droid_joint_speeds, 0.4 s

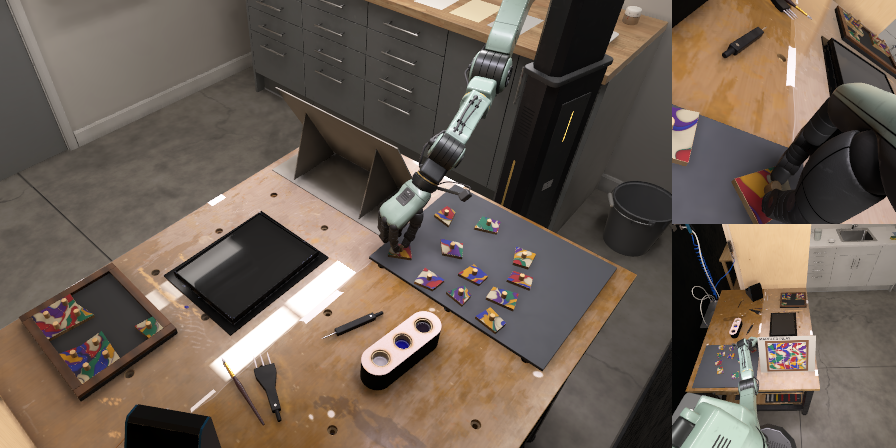R joints -119 47 43 -22 -59 39, -251 704 38, 0 0 -100, 6 100 0, 1, tips 20 39 149, 22 67 151, 8 53 89, -13 48 79. Torso joints 705. Base. Camera -954 1368 1027, 60 -40 -69, -56 -83 0

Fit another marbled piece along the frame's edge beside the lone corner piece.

[0.00, -0.02, 0.12, 0.02, -0.10, -0.04, 1.00, 0.000, 0.000, 0.000, 0.000, 0.000, 0.000, 0.000, 0.000, -0.003, 0.000, 0.000, -0.004, 0.000, 0.000, 0.000, 0.000]
